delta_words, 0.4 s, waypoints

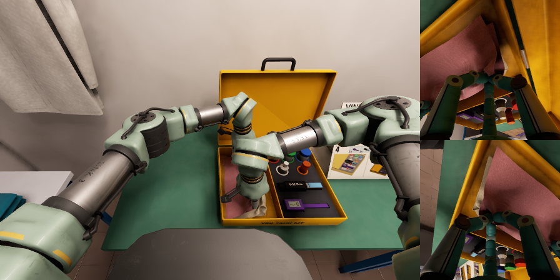R 140 544 254, 20 98 1, -1 -1 100, 4, tips 0 -2 144, 10 9 143, -11 9 143. L 138 545 428, 19 98 -2, -1 2 100, 1, tips 0 4 145, 8 -7 141, -9 -7 144. Base. Head 0 46. Camera 618, 0 72 69, 100 0 0

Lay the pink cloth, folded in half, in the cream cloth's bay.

R right 31 down 33 near 2 tipright 3 open 5t500517489i480485485m519487487 L right 30 down 33 away 3 tipaway 1 tipright 3 open 10t500480487i486511489m524516482 B500500500 E500500
